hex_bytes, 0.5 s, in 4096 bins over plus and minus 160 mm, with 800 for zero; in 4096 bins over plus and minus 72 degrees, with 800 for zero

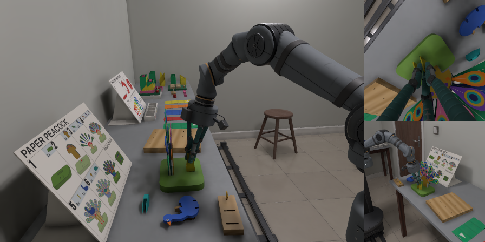R 13 402 782, -25 97 -1, 5 0 -100, 9. Base. Camera 476, -1 32 95, 100 4 0

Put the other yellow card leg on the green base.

80E801834800800800F22800800800
